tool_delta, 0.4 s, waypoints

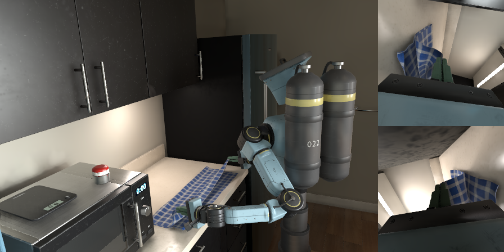R 205 676 1691, -80 19 57, 17 98 -9, 2. L -86 679 1148, -70 21 68, -11 -97 19, 2. Camera 1678, -2 26 97, 100 7 0

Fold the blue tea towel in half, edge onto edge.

R502560486484496499498 L471443495519493496498
